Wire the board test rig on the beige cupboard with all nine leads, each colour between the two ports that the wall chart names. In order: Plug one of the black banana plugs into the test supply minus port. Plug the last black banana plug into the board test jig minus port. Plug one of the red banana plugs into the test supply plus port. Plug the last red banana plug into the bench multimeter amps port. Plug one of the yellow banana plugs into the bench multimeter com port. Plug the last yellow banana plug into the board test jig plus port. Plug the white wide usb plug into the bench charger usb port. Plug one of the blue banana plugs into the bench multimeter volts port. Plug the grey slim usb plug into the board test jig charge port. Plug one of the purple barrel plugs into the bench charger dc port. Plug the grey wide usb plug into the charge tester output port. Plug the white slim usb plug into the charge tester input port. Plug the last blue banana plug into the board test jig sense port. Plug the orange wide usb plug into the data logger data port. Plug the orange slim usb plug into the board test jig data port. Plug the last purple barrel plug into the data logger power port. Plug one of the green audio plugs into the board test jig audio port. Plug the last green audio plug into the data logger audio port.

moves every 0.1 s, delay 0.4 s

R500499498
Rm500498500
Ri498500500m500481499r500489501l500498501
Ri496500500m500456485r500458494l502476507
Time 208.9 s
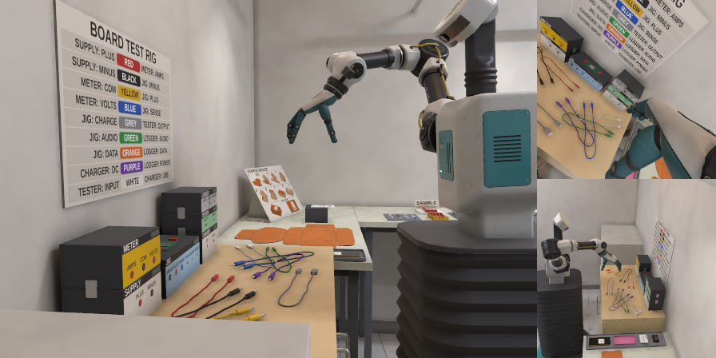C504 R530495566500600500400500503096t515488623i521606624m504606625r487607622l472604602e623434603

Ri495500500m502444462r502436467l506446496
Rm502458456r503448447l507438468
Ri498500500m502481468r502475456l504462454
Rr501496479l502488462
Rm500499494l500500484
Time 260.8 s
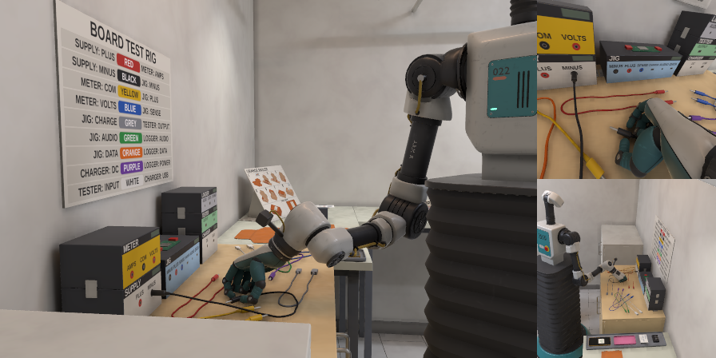C504 R483580478468590469430500571010t518530606i518565608m506544574r490540566l479539560e581542521

Rt499498501i500496501
Rt499496501i500496501
Rt499500499i500499499
Rt500505498i501496498m500500497r500500498l500501498
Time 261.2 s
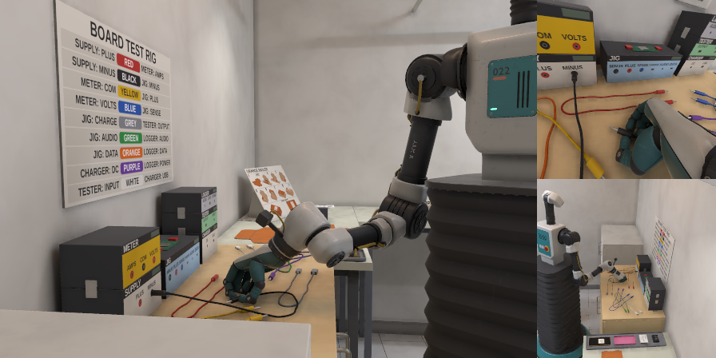C504 R483580478468590469430500571004t518533606i518560607m506544574r490540566l479539560e581542521

Rt500509497i501494496r500500497l501500497
Rm500500497
Rt500508497i501493497m500500497r500500497l501500497
Rm500500497r500500497
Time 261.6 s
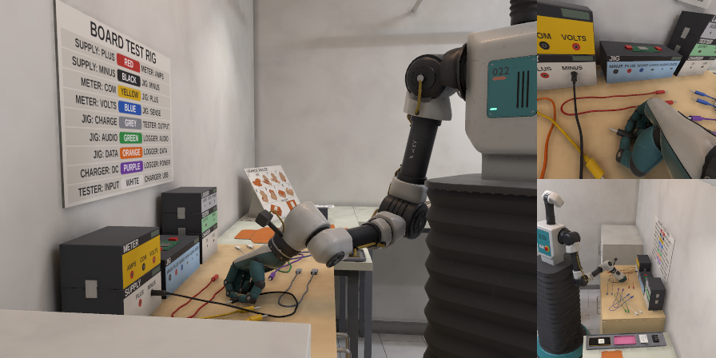C504 R482580478468590469430500571003t518532606i519556608m506544574r490540566l479539560e581542521

Ri502492497m500500497l500500498
Rm500500497r500500497l500500498
R501501500
R500498500i500492495m500500497r500501497l500501498
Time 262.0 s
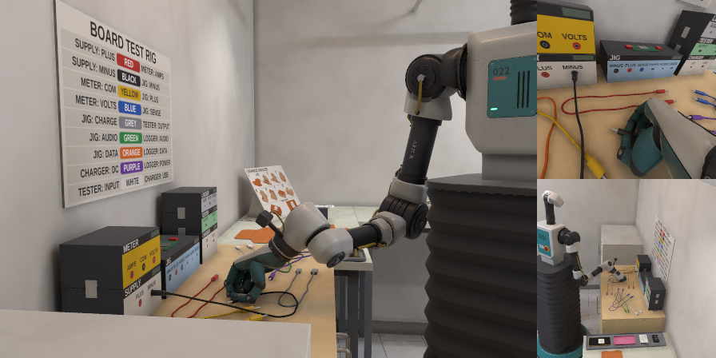C504 R483581477468590469430500571000t518535605i519556607m507544571r490540563l479539557e581542521

R500494500501500500500
R500490500t501508496m500500497r500501498l500501498
R501487499t501505498i501495497
R501484499t501503499i501497498m500501498r500501499l500501499
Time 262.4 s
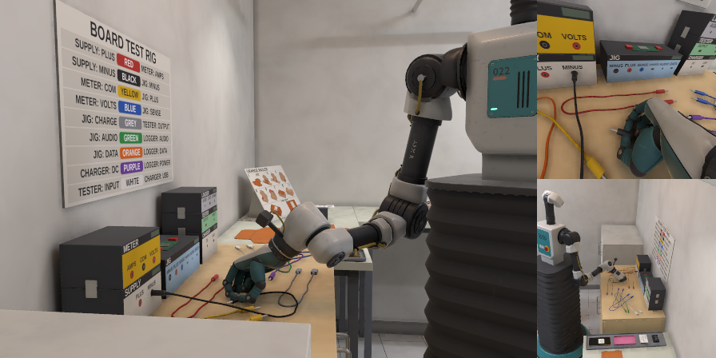C504 R483581478468590469430500572000t518535605i520556608m507544567r490540560l479539554e581542521

R500481500500501500500
R495475501500507500500t500503499r499502499
R490473503500514500500
R485476504500522500500i500496498
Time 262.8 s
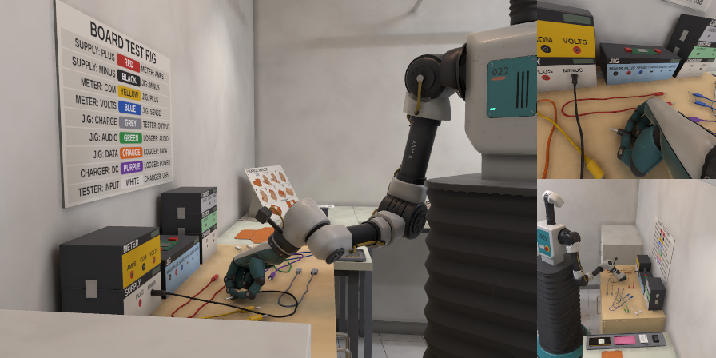C504 R483578478468590470430500572000t518535606i519556607m507544564r490541557l479541552e581542521

R483482506500527500500
R483490506500530500500
R484495506500530500500
R484499506500530500500t501504498
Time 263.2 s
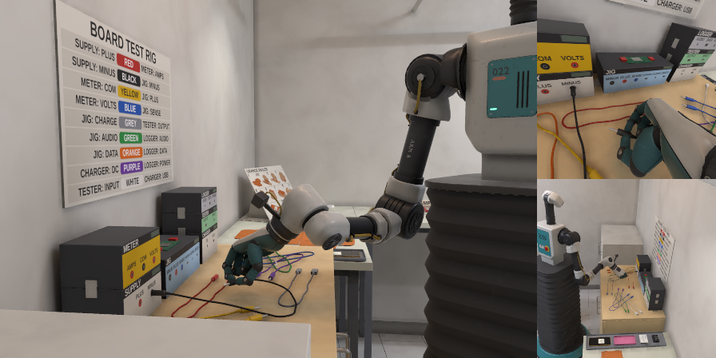C504 R481570479466590472436500577000t518535606i519556607m507545563r490543556l478541551e577542520

R482501507500530500500t501503498
R478506507501528500500
R475511507501523500500t500503499
R477513506500516500500m500500501
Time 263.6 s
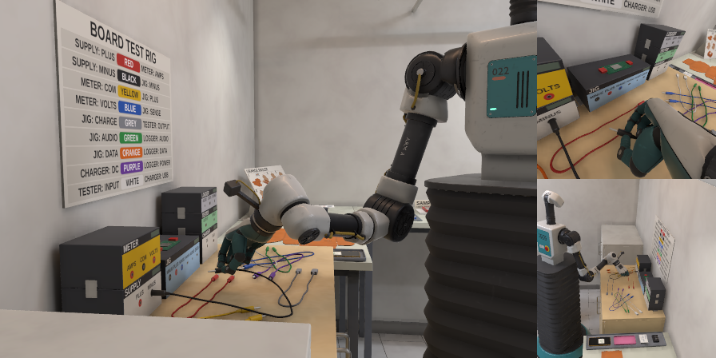C504 R474566482458590485468500595000t518535606i519556607m507545563r490543556l478541551e568541508

R483511504500511500500t500505498i501496498
R491506502i501495498
Ri501496498m500500499
Rt501504498
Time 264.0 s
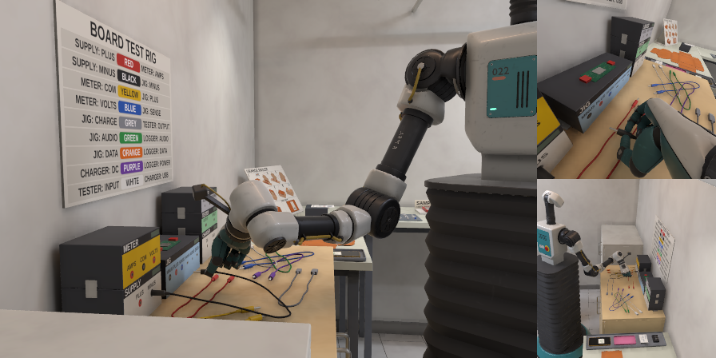C504 R466568485456590502503500600000t518535606i519556607m507545563r490543556l478541551e556535497

hold
Rm500500501
hold
hold
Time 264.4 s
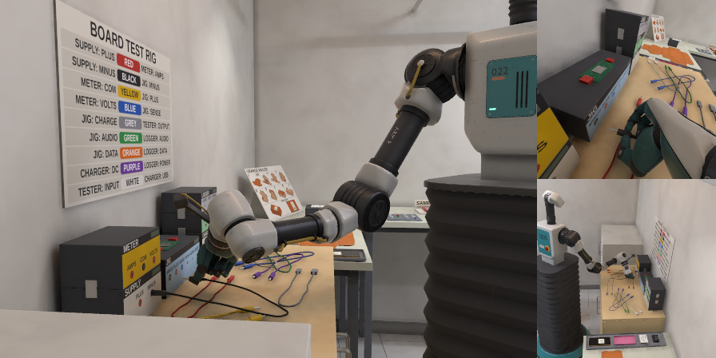C504 R461572486456590506513500599000t518535606i519556608m507545564r490543556l478541551e550532493

R494498501500501500500
R487498502500503500500
R482497503
R484498502500502500500
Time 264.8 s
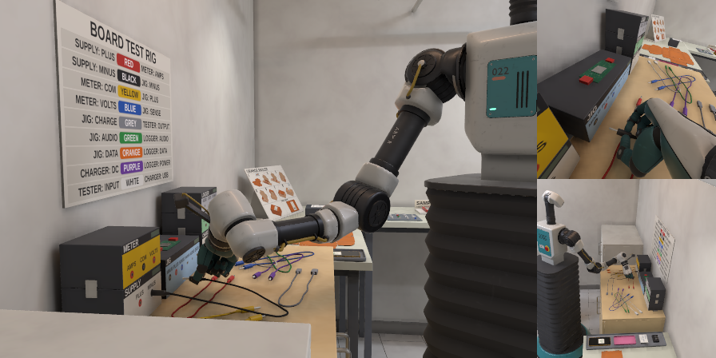C504 R461572486456590506513500599000t518535606i519556608m507545564r490543556l478541551e550532493

R488498502
R492498501500501500500
hold
hold
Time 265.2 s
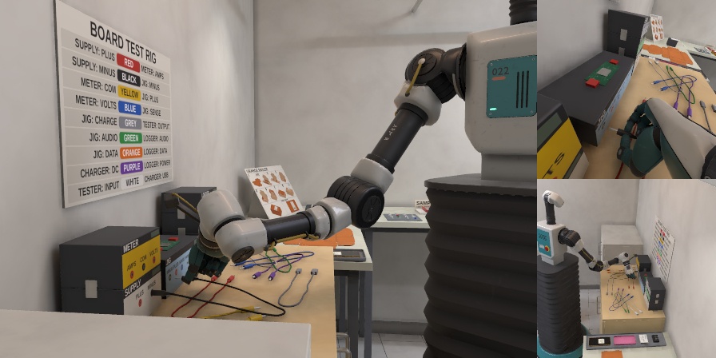C504 R456572487457590507515500599000t518535606i519556608m507545564r490543556l478541551e547529491

hold
Rt500504499
hold
Rt501507498i501493497r500500501
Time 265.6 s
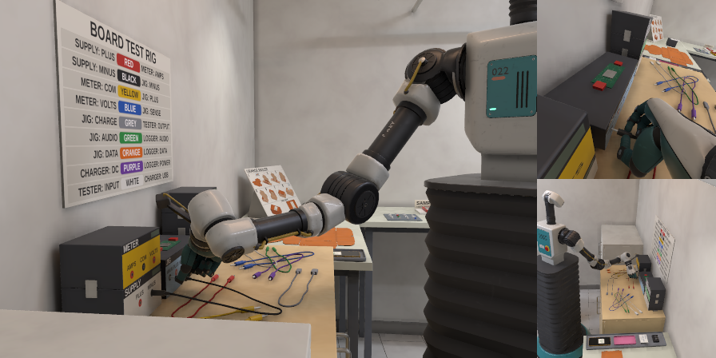C504 R453572487457590508516499599000t518535606i519556607m507545564r490543556l478541551e543526489

Rt502511494i502490494l500500501
Rt502515492i502486491
Rt502516490i502484489r500500499l501500500
R499498499t502518489i501482487m500500499l500500499
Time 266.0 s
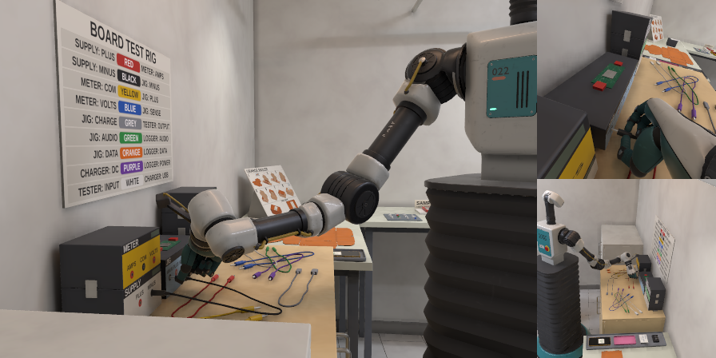C504 R453572487457590508516500599000t517535606i519556608m507545564r490543556l478541551e543526489

R498498499t503517490i502483488
R497498499t503514492i502486491r500501499
R496498500t503516491i503484489
R495497501t504518489i504483488
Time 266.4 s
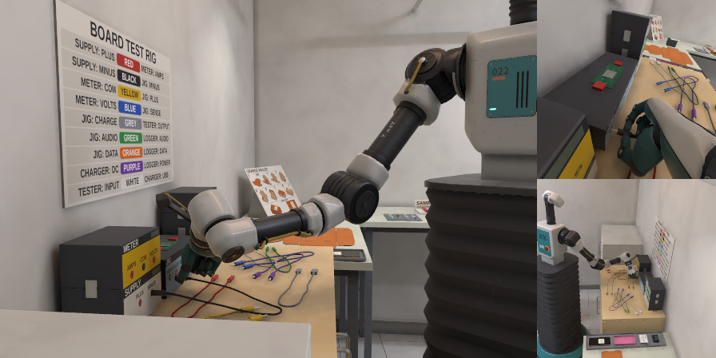C504 R453572488457590508516500599000t517536606i520556608m507545564r490543557l478541552e543526489

R494497501i504482487
R495497500
R494496500
R493496499
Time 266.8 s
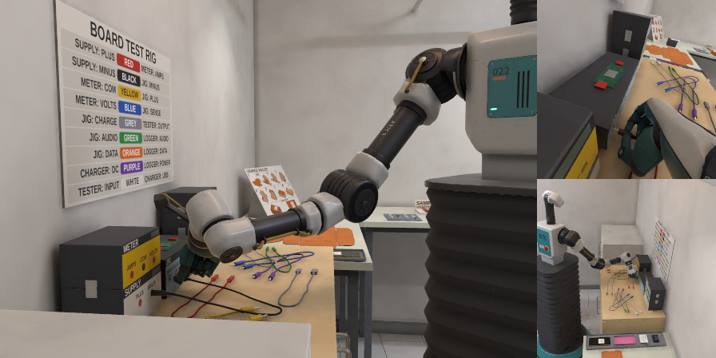C504 R452572487457590508516499599000t517536606i519556608m507545563r490543556l478541551e542526489

R493496500
hold
R493497500
hold
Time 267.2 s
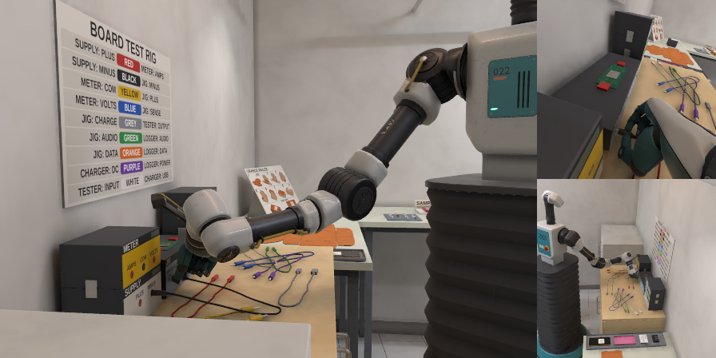C504 R451572487457590508516499599000t517536606i519556608m507545563r490543556l478541551e541524488

R493497500
hold
hold
hold
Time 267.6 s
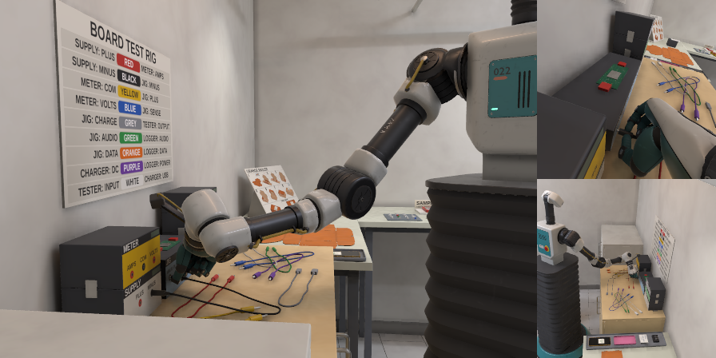C504 R450572487457590508517499599000t517537605i519556608m507545563r490543556l478541551e541524487

hold
R499497500t502509495i502490494
R501498500t500500501i500499500
Rt500498500i500502500
Rt500496500i500504500
R501498499t500496501i499504500
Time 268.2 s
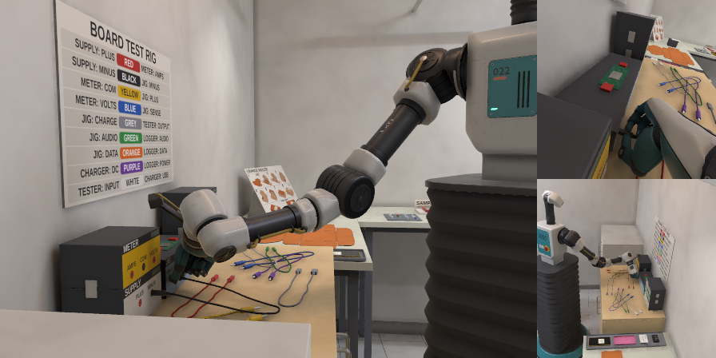C504 R449572487457590508517499599000t517537605i519556608m507545563r490543556l478541551e540523487

R502496499t500497500
R504492499t500499500i499503500m500499502r500499502l500500501
R505489500m500499506r500498503l501499504
R508486500m500498507r500498507l501499503
